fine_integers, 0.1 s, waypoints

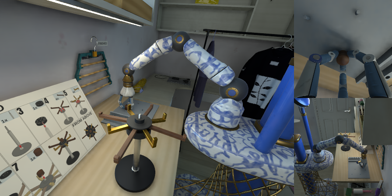R 609 -59 876, 0 -1 -100, -3 100 -1, 26, tips 0 -21 147, 18 10 147, -19 11 146. Base. Camera 278 676 1316, 24 -88 -41, -95 -30 9
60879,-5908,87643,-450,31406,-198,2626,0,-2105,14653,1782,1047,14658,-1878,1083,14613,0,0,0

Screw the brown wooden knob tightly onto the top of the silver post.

60888,-5906,88755,-421,31370,-187,1126,0,-1144,14269,639,279,14096,-738,410,14142,-10,-1,4
